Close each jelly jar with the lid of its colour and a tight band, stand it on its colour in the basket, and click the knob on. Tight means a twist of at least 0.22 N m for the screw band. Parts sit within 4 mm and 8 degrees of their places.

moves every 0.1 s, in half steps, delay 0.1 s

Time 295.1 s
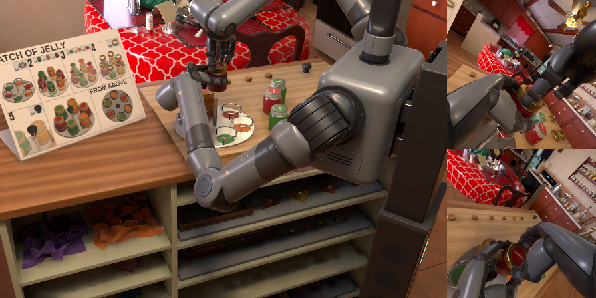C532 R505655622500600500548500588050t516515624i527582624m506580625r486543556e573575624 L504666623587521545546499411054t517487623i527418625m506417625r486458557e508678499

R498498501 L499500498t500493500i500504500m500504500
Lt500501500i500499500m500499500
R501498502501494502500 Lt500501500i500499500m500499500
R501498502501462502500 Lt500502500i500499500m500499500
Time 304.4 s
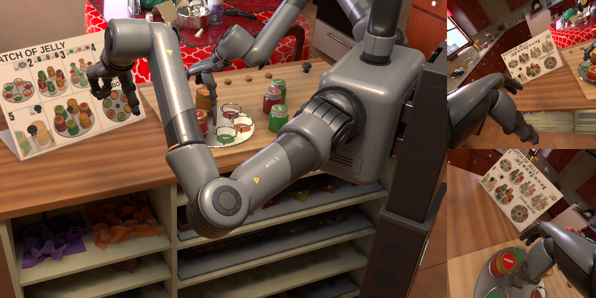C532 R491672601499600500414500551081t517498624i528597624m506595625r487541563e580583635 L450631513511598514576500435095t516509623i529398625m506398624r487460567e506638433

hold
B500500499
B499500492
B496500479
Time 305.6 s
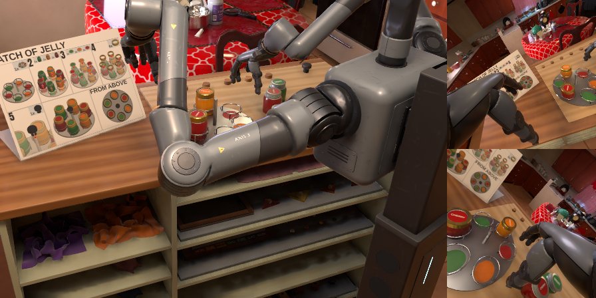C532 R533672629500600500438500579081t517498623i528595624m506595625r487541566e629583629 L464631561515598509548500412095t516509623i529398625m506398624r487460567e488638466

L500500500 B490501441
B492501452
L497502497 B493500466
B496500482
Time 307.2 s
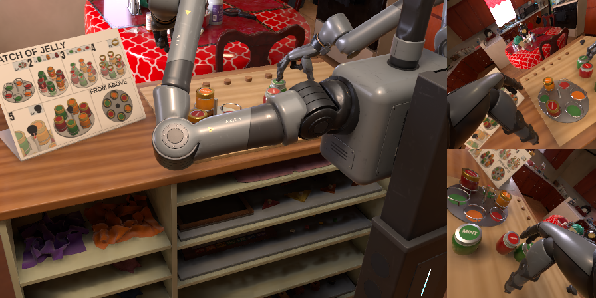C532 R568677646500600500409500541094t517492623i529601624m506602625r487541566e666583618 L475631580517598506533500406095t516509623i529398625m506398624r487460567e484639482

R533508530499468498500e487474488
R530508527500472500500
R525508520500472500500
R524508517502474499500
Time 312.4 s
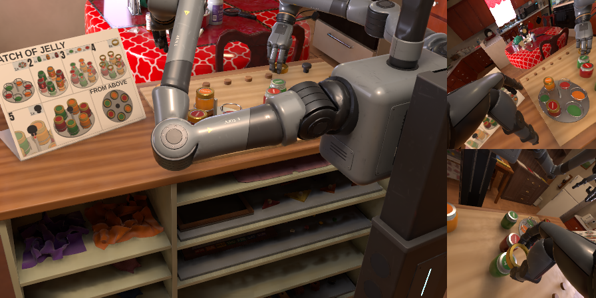C532 R555672666500600500459500409051t516513624i527580625m506581624r486542556e621616626 L475631580517598506533500406095t516509623i529398625m506398624r487460567e484638482

hold
R502526499
R501550497
R501552497
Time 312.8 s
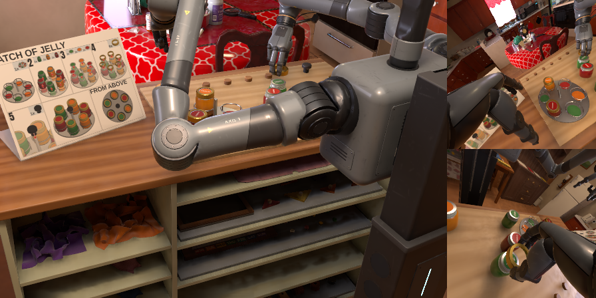C532 R555678665500600500459500409051t516513624i527580625m506581624r486542556e621619627 L475631580516598506533500406095t516509623i529398625m506398624r487460567e484638482

R501540502
R500526500503500501500
R499516498
R502506499
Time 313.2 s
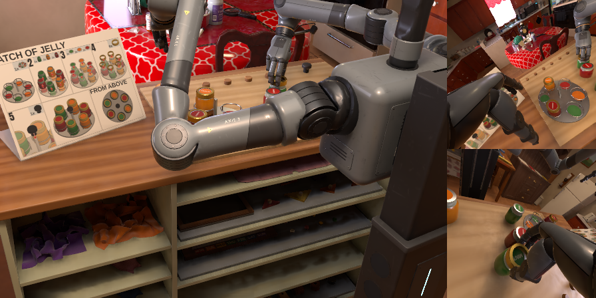C532 R555684665500600500459500409051t516513624i527580625m506581624r486542556e621622627 L475631580516598506533500406095t516509623i529398625m506398624r487460567e484638482

hold
hold
hold
Re499510498
Re503520501
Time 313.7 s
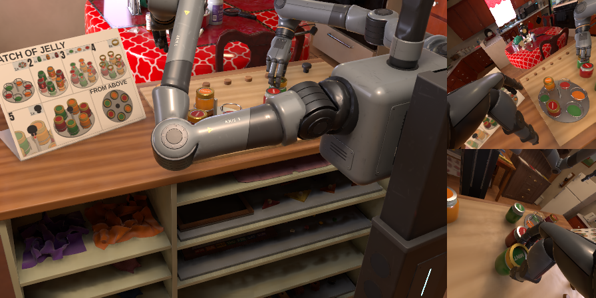C532 R555685666500600501459500409051t516513624i527580625m506581624r486542556e621622627 L475631580516598506533500406095t516509623i529398625m506398624r487460567e484638482

Re504530500
Re507538502
Re507540502
R499504498500510500500e526560505 Le498500501
R499510498500524500500
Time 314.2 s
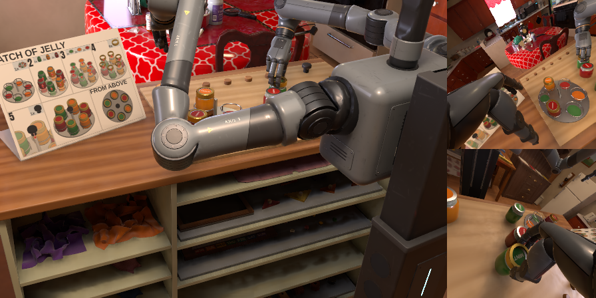C532 R555685665500600500458500409051t516513624i527580625m506580624r486542556e623626627 L475631580517598506533500406095t516509623i529398625m506398624r487460567e484638482

R504510505501556502500
R505508507501586502500
R503508503501602502500t505530493e630502514
R503508503501606502500
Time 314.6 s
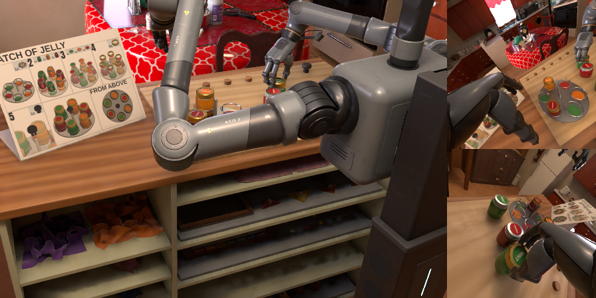C532 R555685665500600501421501439051t516513624i527580625m506580624r486542556e639633630 L475631579517598506533500406095t516509623i529398625m506398624r487460567e484639482

R502508499498602501500
R501506497499592503500
R501506497501584502500
R501506497501580502500e530480495
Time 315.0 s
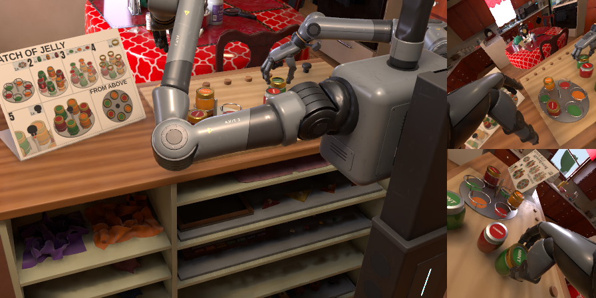C532 R555686666501600501400501508051t518513623i527580624m506580624r486542556e659629630 L475631580517598506533500406095t516509623i529398625m506398624r487460567e484639482

R500506496499578503500t502530494
R500506496498582501500
R499506496500594500500e480516504
R497506499500604500500
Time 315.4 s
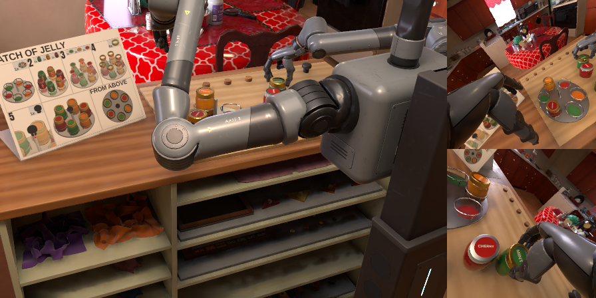C532 R555686665500600499424501564051t517513623i527580624m506581624r486542556e663628630 L475631580516598506533500406095t516509623i529398625m506398624r487460567e484638482

R497506499500608500500
R497506499502608499500
R498506501502608499500e406518500
R498506501500608500500
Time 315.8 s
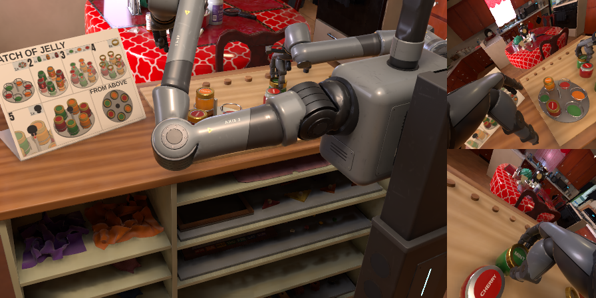C532 R555686666499600499504501600051t516513624i527580624m506580624r486542556e646634631 L475631580516598506533500406095t516509623i529398625m506398624r487460567e484639482

R500506500500608500500
R499506498499606498500e397496482
R500506500499606496500e400456479
R502506499499606498500e402446474
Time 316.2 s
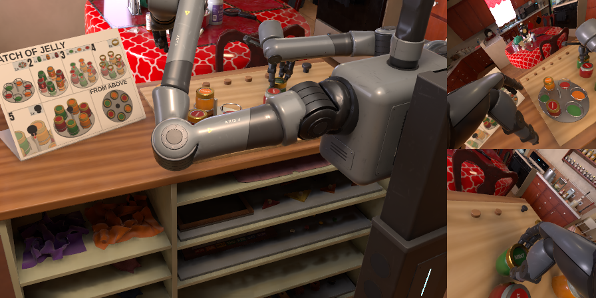C532 R555686666499600499575501566051t516513623i527580624m506580624r486542556e624632627 L475631580516598506533500406095t516509623i529398625m506398624r487460567e484639482

R502506499501608497500e400456459
R502506499499592498500e410468456
R500504500500550500500
hold
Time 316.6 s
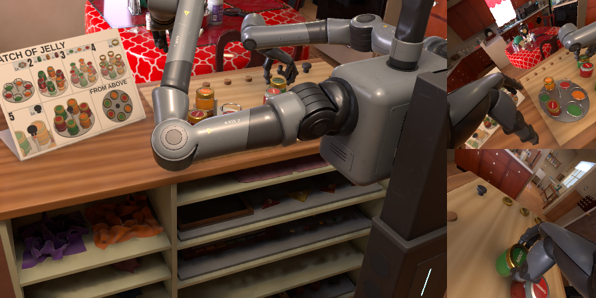C532 R555686666500600500599500510051t516513623i527580624m506580624r486542556e608625620 L475631580516598506533500406095t516509623i529398625m506398624r487460567e484639482

hold
hold
R498462501500466500500e527444515 L527512524505504485500e500498500
R498420501500432500500e552386523 L556524549509510469500e499526526
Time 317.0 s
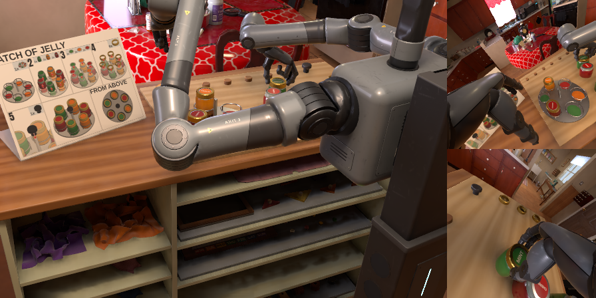C532 R554684665500600500598500520051t517513624i527580624m506580624r486542556e609621621 L477632582521598507532500405095t516509623i529398625m506398624r487460567e484639482

R507386502499412498500e574366518 L577528565511512463500
R513376495499400498500e596384514 L588530573511512463500
R528388478500394500500e627408513 L591534574510510464500
R547416460497396499500 L589534575510510464500
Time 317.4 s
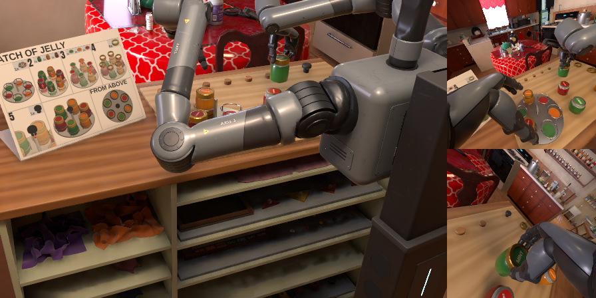C532 R556662665500600500567500574051t517513624i527580624m506580624r486542556e623600624 L493638595544589511524500403095t516509623i529398625m506398624r487460567e484645490

R569446445497396499500 L587534575510510464500
R583470433500396500500 L587536575510510464500
R577494438500396500500 L588536577507510463500
R558508451499394498500 L591538578507510463500
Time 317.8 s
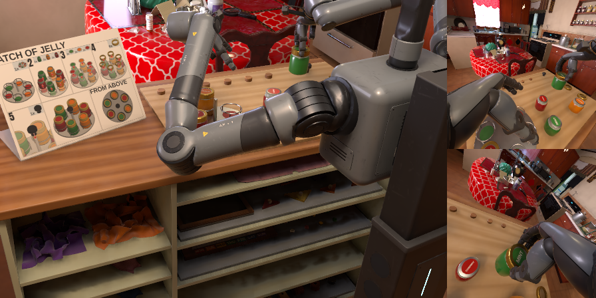C532 R573652651500600501484499599051t517513624i527580624m506580624r486542556e669592621 L516646614570570510515499401095t516509623i529398625m506398624r487460567e487658506

R531510475497396499500 L591538578507510463500
R510506492497398499500 L590540581504510462500
R499500503499408498500e535502480 L585540574503508463500
R497498503500416500500 L582536567503508464500
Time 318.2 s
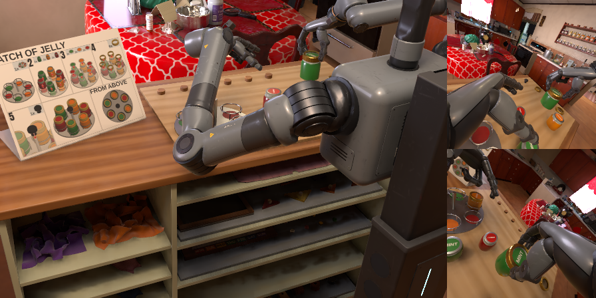C532 R578654648501600501420500560051t517513624i527580624m506580624r486542556e686595615 L536654631588547506507499400095t516509623i529398625m506398624r487460567e496668521

R499498503498418501500 L582534561503508469500
R501500504497420499500 L583534558501508470500
R499500503497418499500e477522524 L586534556501508470500
R496500501497412499500 L595532545500504478500
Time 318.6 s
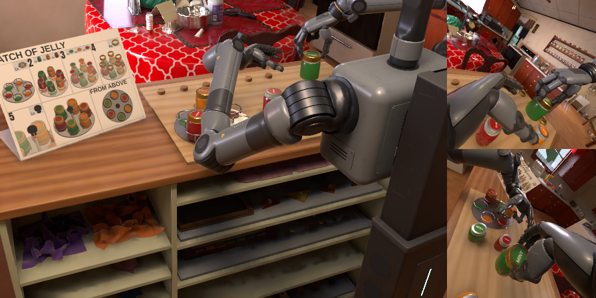C532 R578654648501600502400501502051t517513624i527580624m506580624r486542556e684597617 L555660644597525499499500400095t516509623i529398625m506398624r487460567e508675533

R496500501497408499500 L602530529501500491500
R497498497497404499500 L595524512501498497500
R498498494497402499500e423524541 L577516500
R496500495497400499500 L544508498
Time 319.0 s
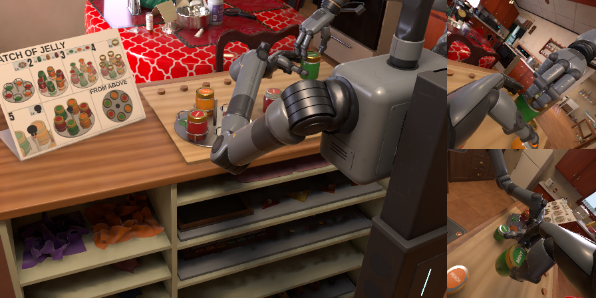C532 R578653648500600502424501435051t517513624i527580624m506580624r486542556e672603625 L575665648598521499499500400095t516509623i529398625m506398624r487460567e516679537

R495500498497400497500e407518530
R495500498496402495500
R496498495499400496500e405508515 L499500498
R498500494499400496500e412504506
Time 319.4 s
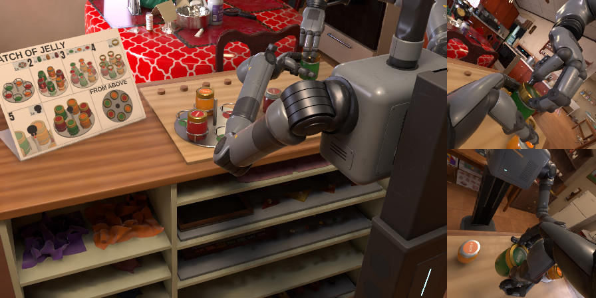C532 R577653649499600501479501402051t517513624i527580624m506580624r486542556e657606629 L577666648598521499499500400095t516509623i529398625m506398624r487460567e517679537

R498498494499400496500e420498499
R497498497499402498500e426458486
R497498497501400497500e432424473
R499496496501400497500e446424467
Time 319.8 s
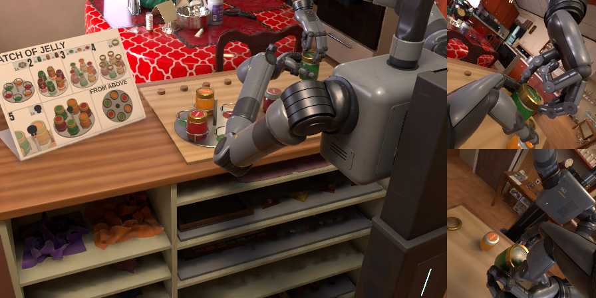C532 R577654649498600500560501420051t517513624i527580624m506580624r486542556e637598627 L577666648598521499499500400095t516509623i529398625m506398624r487460567e517679537

R500496496500406496500e464448473
R501496497500438496500 L502500499
hold
R500500500500496500500
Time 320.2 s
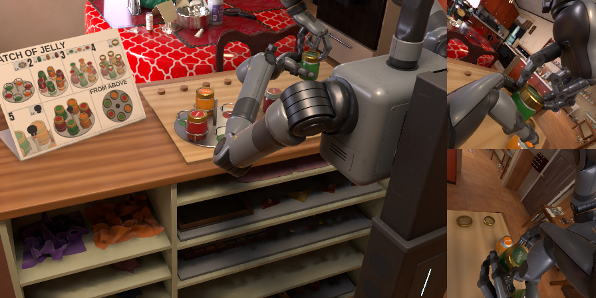C532 R577653648500600500589500455051t517513624i527580624m506580624r486542556e633591624 L577666648598521499499500400095t516509623i529398625m506398624r487460567e517679537

hold
hold
L499498498500502500500t500495501i500502500m500502500
R499498498500502500500 Lt500489501i499508500m500508500
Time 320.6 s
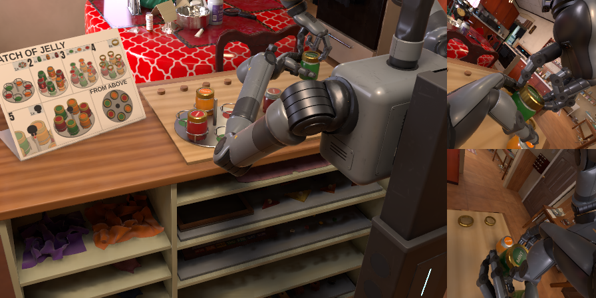C532 R577654648500600500589500455051t517513624i527580624m506580624r486542556e633592624 L577666648598521499499500400094t517508623i529399625m506398624r487460567e517679537

Lt500486501i499511500m500512500
Lt500489500i499510500m500512500
Lt500490499i499510499m500512500
R499498498500508500500 Lt500489500i499510500m500512500
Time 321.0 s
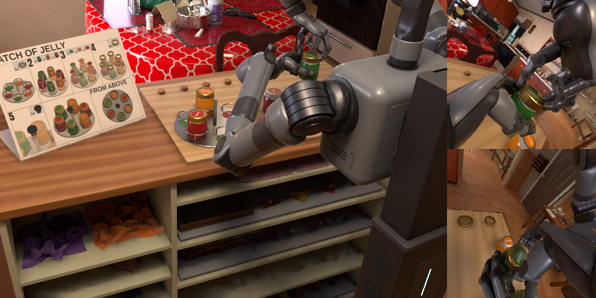C532 R577654648500600500589500454051t517513624i527580624m506580624r486542556e633592624 L577666648598521498498500400067t517494624i527411625m506410624r487460567e517679538

R500498500500544500500e497498499 Lt500489500i499511500m500512500
R502498499500584500500 Lt500498500i500501500m500501500
R503498501501602502500e524500506 Lt501487499i500504500m500504499r500500498
R503500503501606502500 Lt502476496i499509499m500510497r500500497
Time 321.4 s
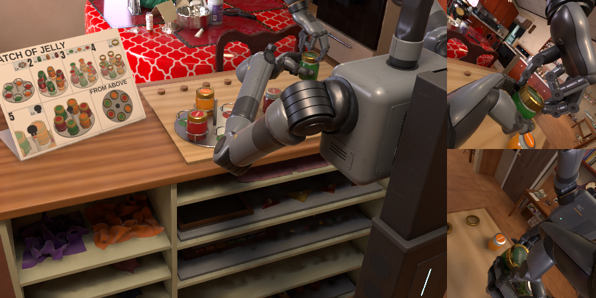C532 R577654648500600500555500416051t516513624i527580624m506581624r486542556e635592624 L576666648598521498498500400057t516489624i527416625m506415625r487460566e517679538

R503498501501606502500e555490502 Lt503471495i499513499m500514497
R504498499501606502500e575498505 Lt503473495r500500497
R502498499499606503500e600520508 Lt503472494i499516498m500518496r500500497
R503500501499606503500e611532504 Lt504472494
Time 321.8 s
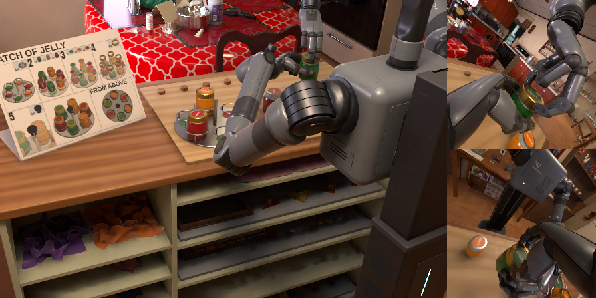C532 R577654648500600501488501401051t516513624i527580624m506581624r486542556e645591625 L577666648598521498498500400054t516486623i527417625m506415625r487460563e517679538

R503498503501608502500 Lr500500497
R503498501501606502500
R502496499501606502500
R501496497501604504500e580474456 Lr500499498
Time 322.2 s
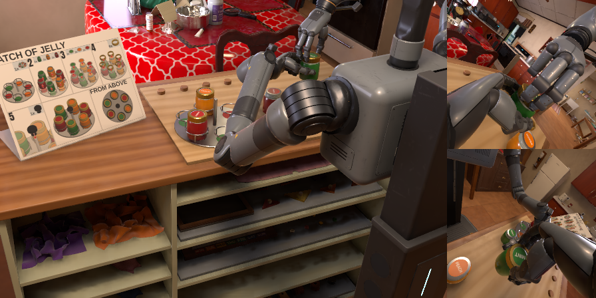C532 R577654648501600500415501447051t517513624i527580624m506581624r486542556e671593621 L577666648598521498498500400054t517486623i527417625m506415625r487460559e517679538

R502498499503596503500
R503498501501588502500e543472462
R501498502501580502500 Lt502472494r500499499
R500498500503574501500
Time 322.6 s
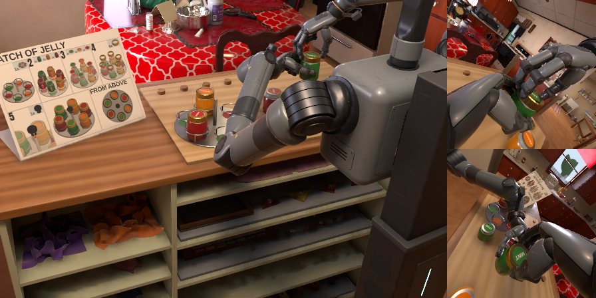C532 R577654648501600500401501512051t518513624i527580624m506581624r486542556e681587613 L577666648598521498498500400054t518486623i527416625m506415624r487459558e517679538

R499498498503572501500
R499498496501574502500e507502495
R499498498501580502500e499514509
R500500500501586502500
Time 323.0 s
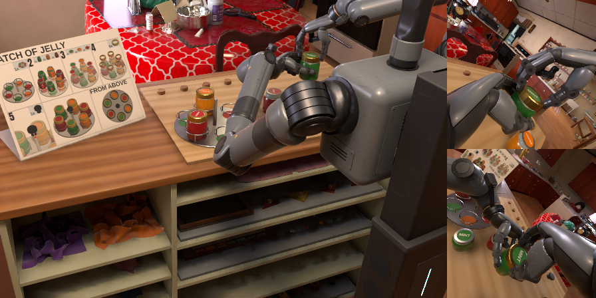C532 R577654648501600500423501564051t518513624i527580624m506581624r486542556e683586612 L577666648598521498498500400054t517486624i527417625m506415624r487458557e517679538

R497500499501592502500
R497498499500598500500e433472520
R497498499500592500500t501530494i499484498m500487498
R497498499502578499500e425472512
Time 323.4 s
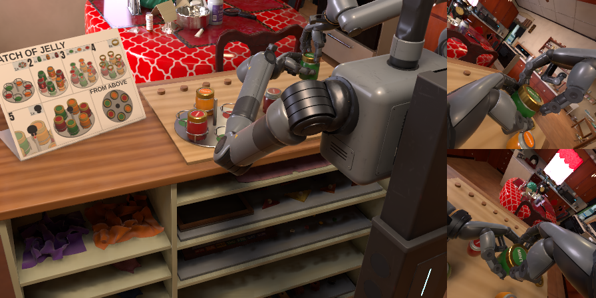C532 R577654648500600499482501598051t517513624i527580624m506581625r486542556e670582616 L577666648598521498498500400054t517487623i527417625m506416624r487458557e517679538

R500498500500562500500
R500498500500548500500
R502498499500528500500
Rt507530494i499485498m500486497
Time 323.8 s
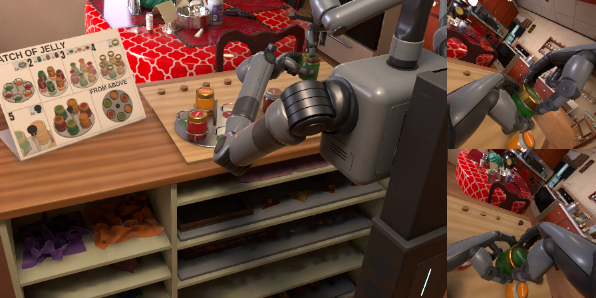C532 R577654648500600500517500599050t512513623i526579625m506581625r486542556e661580617 L577666648598521498498500400054t517487623i527417625m506416624r487458557e517679538

Lt501471494m500516497r500499499
R502498499499502498500t510530494i499486498
hold
hold
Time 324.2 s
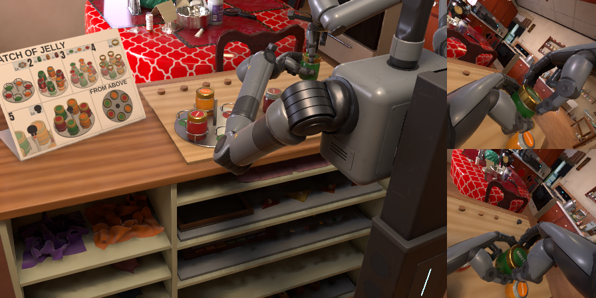C532 R577654648500600500519500598051t513513623i526579625m506581625r486542556e660579617 L577666648598521497497500400054t516487623i527417625m506416624r486457556e517679538

R502498499500516500500
R502498499500530500500
R500498500500522500500e476492499
Rt509530493m499486496
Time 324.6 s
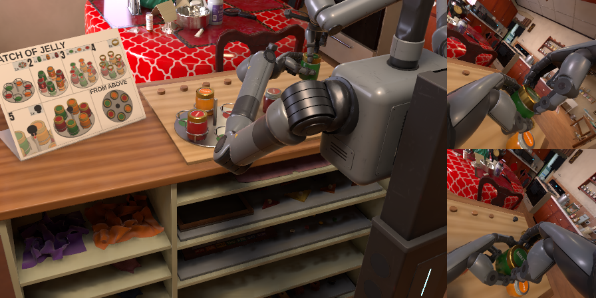C532 R577654648500600500530500595050t513513623i526578625m506581625r486542556e656578617 L577666648598521497497500400054t515487623i527417625m506415624r486457556e517679538

hold
R504498499 Lt504471494
Lt503478497i499512499m500513498
Rt510530494m499486497 L498500501501498497500t501493500i500504500m500504500
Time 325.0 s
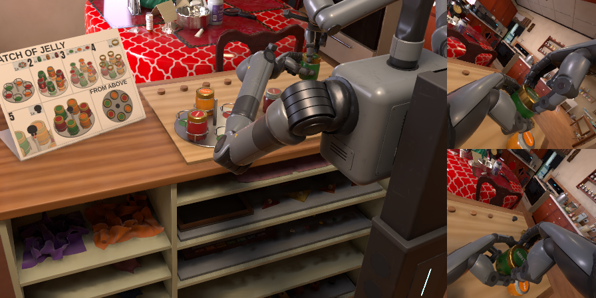C532 R577654648500600500530500595050t514514623i526578625m506581625r486542556e656578617 L577666648598521497496500400054t515487623i527417625m506415625r486457556e517679538

Lt500501500i500499500m500499500
L496500500500498500500i500498500m500498500
L489498500t500501500i500498500m500497500
R500496500500502500500t502530493i499485497m499488497 L455490500500498500500t500502500i500498500m500497500
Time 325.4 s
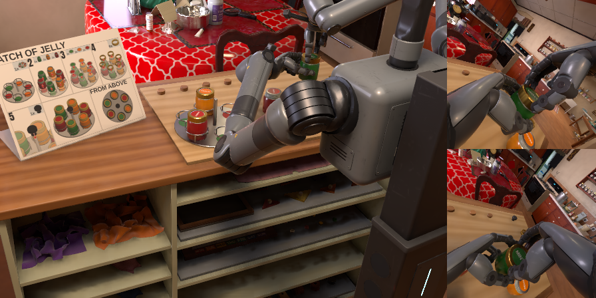C532 R577655648500600500531500595050t521513624i526579625m506580625r486542556e656578617 L577666648598521496496500400058t515489623i527415625m506414625r486457556e517679538

R494498496500500500500 L415480497500496500500t500507500i501495500m500495500r500501502
R470504477500484500500 L391472480500496506500t501513500i501489500m500489500r500501505
R439508453500468500500 L387468463501496514500t501515500i501486500m500486500r500501505
R416512434500460500500t500530493m499487497e447496501 L392462443501494523500t501513500m500486500r500501505
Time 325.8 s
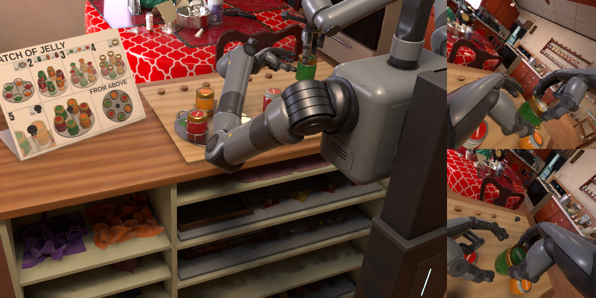C532 R571656643500600500520500598050t521514624i527580624m506580625r486542556e652578618 L555661645596526500500500400082t516501624i528403625m506402625r487458560e508675533

R404514426500460500500e434496500 L400460432500490532500t501508499m500493499r500501505
R401516423500460500500e426500499 L404460426499490537500i500498500m500499500r500501505
R401516423501460502500e425504495 L407462422497490537500i500499500m500502500
R403516426501460502500e426508492 L410462423497490536500
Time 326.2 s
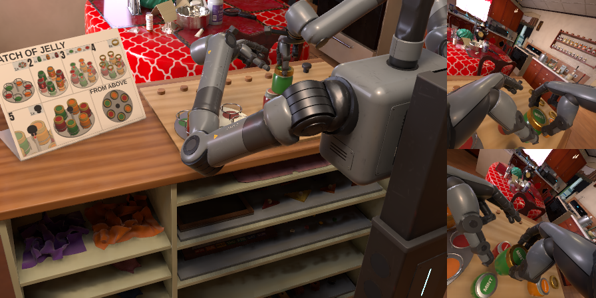C532 R552659629501600500494500600050t519514624i527580624m506581625r486542556e640578618 L535654631588547506507500400096t517509623i529398625m506396625r487459566e498670522

R403516426500460500500e425514490 L411460421497490536500
R402518424498458501500t501529494i499485498m499487497e426518486 L411460421495490536500
R404524424499458503500e427522483 L411462421493490537500
R405528427501460502500e426528482 L411462421493492537500
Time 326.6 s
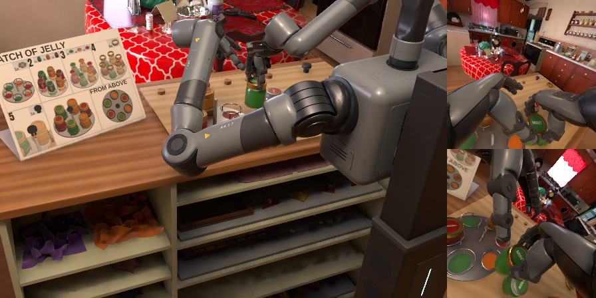C532 R528665610501600500460501592050t518514624i527580625m506581625r486542556e619582614 L513645612568572512517500401095t517509623i529398625m506397625r487459567e487657503

R412532433501460502500e433532481 L413462420493492537500
R432538447499460503500e453532490 L411462421491490538500
R456538465499462503500t501529494i499485498e475530501 L412462423490490536500
R482524486501476502500e491518504 L415462424490490536500
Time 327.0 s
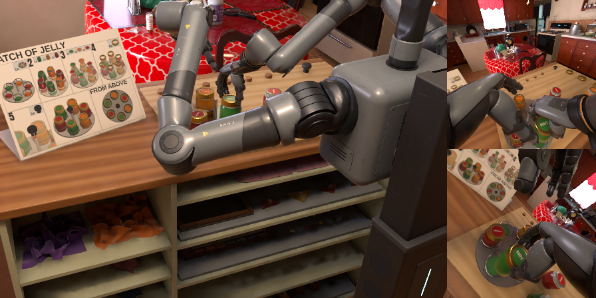C532 R513672599501600500438501578050t518514624i527579625m506581625r486542556e609588611 L495639596548587512524500403095t517509623i529398625m506397625r487459567e484649493

Re501506504 L420466426489490537500
L433470438489490537500
L448478454489490532500
L471488475493494520500
